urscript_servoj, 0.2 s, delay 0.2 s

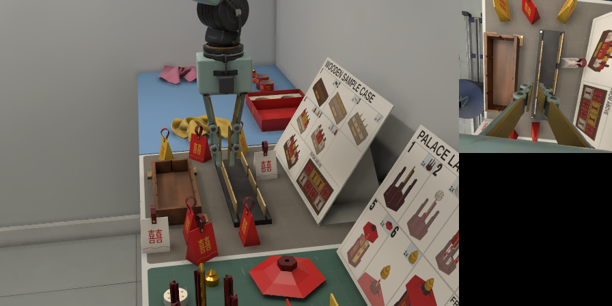R joints -30 57 84 0 40 -58, 803 442 104, -2 -1 -100, 100 -4 -2, 16. Torso joints 225. Camera 644 -804 651, 12 91 -40, 99 -15 -3
servoj([-0.5212, 1.0027, 1.4719, -0.0064, 0.6895, -1.0095])
rq_move(232)
set_torso([0.225])

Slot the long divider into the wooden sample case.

servoj([-0.5291, 1.0341, 1.4626, 0.0060, 0.6433, -1.0513])
